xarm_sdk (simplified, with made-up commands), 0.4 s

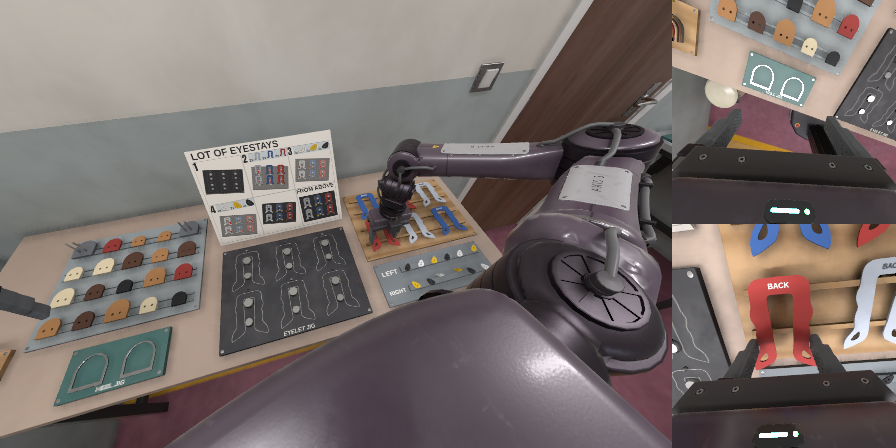R 379 -374 46, 0 0 -100, -28 -96 0, 67. L 446 360 274, 0 0 -100, 0 -100 0, 110. Base. Head -31 53. Camera 119 -40 633, 51 -32 -80, -52 -85 0
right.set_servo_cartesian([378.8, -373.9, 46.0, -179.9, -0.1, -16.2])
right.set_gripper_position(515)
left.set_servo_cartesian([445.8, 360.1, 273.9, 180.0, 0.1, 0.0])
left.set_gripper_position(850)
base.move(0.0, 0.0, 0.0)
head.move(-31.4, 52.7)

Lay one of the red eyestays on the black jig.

right.set_servo_cartesian([347.4, -289.8, 58.4, -180.0, 0.2, -16.1])
right.set_gripper_position(425)
left.set_servo_cartesian([445.6, 361.0, 273.6, 179.9, 0.1, 0.0])
base.move(-0.1, -0.2, 0.0)
